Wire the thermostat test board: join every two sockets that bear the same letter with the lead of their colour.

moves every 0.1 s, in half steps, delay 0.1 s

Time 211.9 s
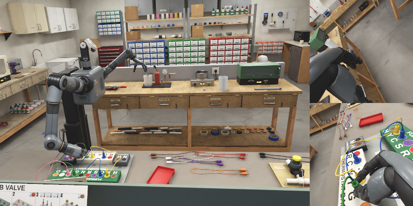C519 R380693585527560575584524451002t516533624i524558625m506545563r486543557e357578588 L457626859499600501401499513096t517513622i529394623m506393625r482393621e366626834

hold
hold
hold
R500502497
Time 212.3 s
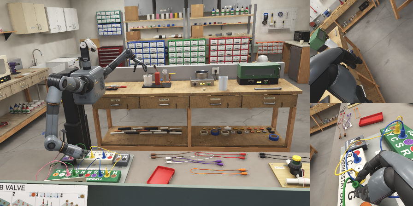C519 R380694586527560575584523451001t515534623i524558625m506545563r486543557e356579587 L457626859499600500401499513096t517513622i529394623m506393625r482393621e366626834

R500506497
R500508500
R500510500
R500508500
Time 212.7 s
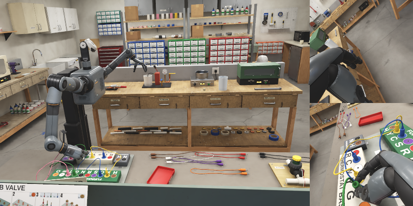C519 R380695585527560575584523451001t515534623i524558625m506545563r486543557e356580587 L457626859499600500401499513096t517513622i529394623m506393625r482393621e366626834

R500506500
R500506500
R500506500
R500506500
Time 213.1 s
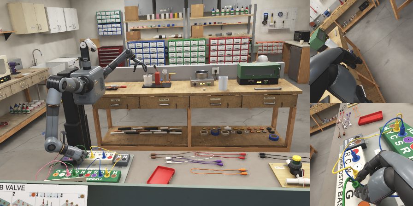C519 R380696585527560575584523451001t515534623i524558625m506545563r486543557e356581587 L457626859499600500401499513096t517513622i529394623m506393625r482393621e366626834

R500506500
R500508500t503510497i499489496
R500508500t503512496i499487495
R500498500t503514496i499486494
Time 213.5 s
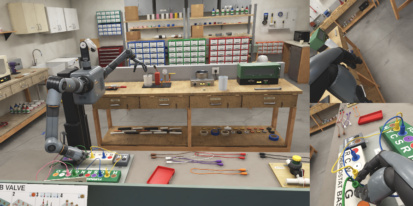C519 R380697585527560575584523451001t515534624i524558625m506545563r486543557e355582586 L457626859499600500401499513096t517513622i529394623m506393625r482393621e366626834

Rt503515495i499485494
hold
hold
hold
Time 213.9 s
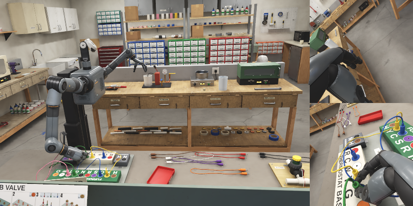C519 R380697585527560575584524451001t514534623i524557625m506545563r486543557e355582586 L457626859499600501401499513096t517513622i529394623m506393625r482393621e366626834

hold
Rt505517495i499484493
R500502500t505518494i499482492
R500504500t505519494i499481492
